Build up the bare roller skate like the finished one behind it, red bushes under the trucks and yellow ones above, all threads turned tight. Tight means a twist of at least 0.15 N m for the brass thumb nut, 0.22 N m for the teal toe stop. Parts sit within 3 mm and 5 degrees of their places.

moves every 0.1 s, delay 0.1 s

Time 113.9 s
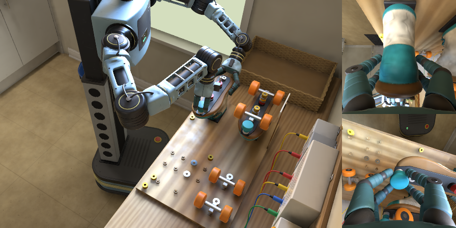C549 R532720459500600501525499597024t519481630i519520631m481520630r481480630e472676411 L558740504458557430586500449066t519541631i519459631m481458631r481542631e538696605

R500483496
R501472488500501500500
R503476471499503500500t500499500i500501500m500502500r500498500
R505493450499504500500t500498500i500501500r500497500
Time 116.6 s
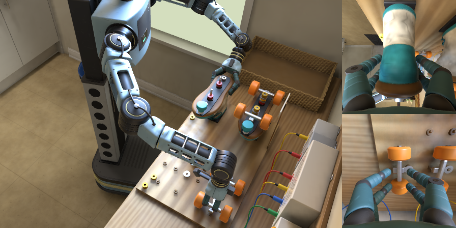C549 R541755380500600500551500586031t519476631i519523631m481523631r481477631e473683413 L558740504458557430586500449066t519541631i519459631m481458631r481542631e538696605

hold
hold
R500508501
R500518501500499500500
R500526502
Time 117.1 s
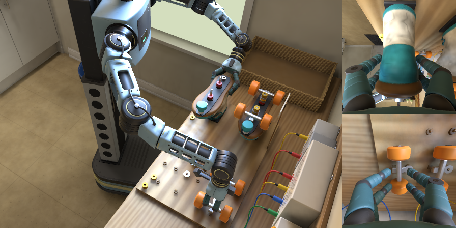C549 R541756380500600500551500586031t519476631i519523631m481523631r481477631e473683413 L558740504458557430586500449066t519541631i519459631m481458631r481542631e538696605

R500527502
R499522502500500500500
R499516502
R499508501
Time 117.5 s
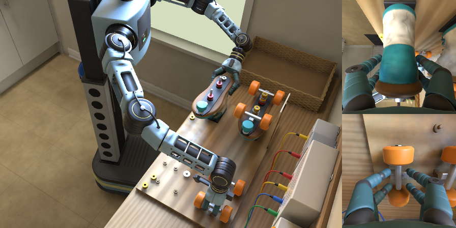C549 R542765380500600500551500586031t519476631i519523631m481523631r481477631e476687415 L558740504458557430586500449066t519541631i519459631m481458631r481542631e538696605

hold
R499500501
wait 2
Rt500504501i500496501m500494500r500506500
hold
